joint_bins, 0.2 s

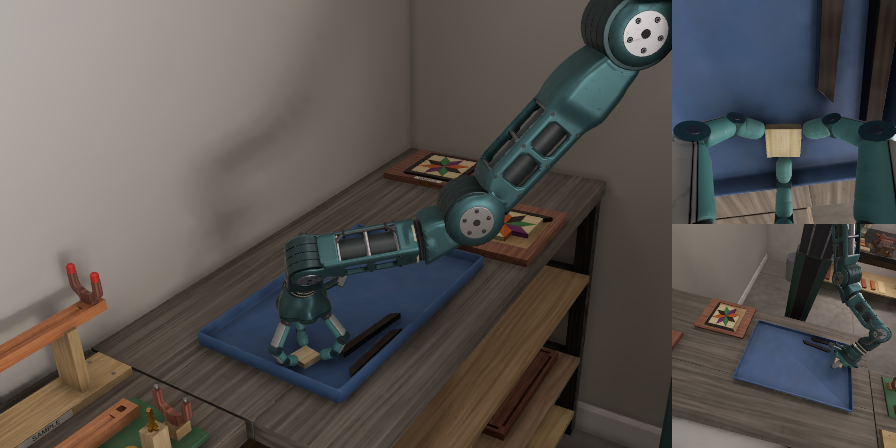R joints -39 33 50 -40 -79 -93, 502 249 12, 0 0 -100, -75 66 0, 48, tips 0 -32 136, 28 16 137, -28 16 137. Torso joints 789. Base. Camera -191 1090 791, 53 -73 -43, -82 -57 -5

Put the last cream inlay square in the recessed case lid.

128 128 127 128 129 128 83 128 128 128 128 128 128 128 128 128 128 128 128 128
